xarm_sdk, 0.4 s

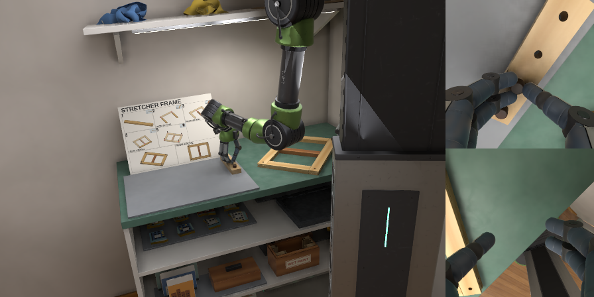R 464 10 87, -2 -7 -100, -27 -96 7, 55, tips 0 -36 145, 12 36 147, -12 36 147. L 375 494 45, 0 0 -100, 81 -59 0, 5, tips 0 12 144, 12 -11 145, -12 -10 146. Base. Camera -980 188 662, 90 22 -38, 21 -97 -9
right.set_servo_cartesian([464.5, 10.3, 87.3, 175.9, 0.1, -15.5])
right.set_gripper_position(374)
right.move_thumb(0.0, -36.3, 145.1)
right.move_index(11.5, 36.3, 146.9)
right.move_middle(-11.5, 36.2, 146.8)
left.set_servo_cartesian([375.0, 494.4, 44.8, -180.0, -0.1, 54.0])
left.set_gripper_position(33)
left.move_thumb(0.0, 11.6, 144.0)
left.move_index(11.5, -11.1, 145.4)
left.move_middle(-11.5, -9.7, 145.9)
base.move(0.0, 0.0, 0.0)

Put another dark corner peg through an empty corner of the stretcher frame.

right.set_servo_cartesian([464.3, 10.0, 87.4, 175.8, 0.1, -15.5])
right.set_gripper_position(373)
right.move_thumb(0.0, -35.9, 145.1)
right.move_index(11.5, 36.2, 147.0)
right.move_middle(-11.5, 36.1, 146.9)
left.set_servo_cartesian([375.5, 494.3, 52.9, -180.0, -0.1, 54.0])
left.set_gripper_position(0)
left.move_thumb(0.0, 6.2, 141.5)
left.move_index(11.5, -6.3, 144.6)
left.move_middle(-11.5, -4.0, 143.6)
base.move(-0.1, 0.1, 0.0)
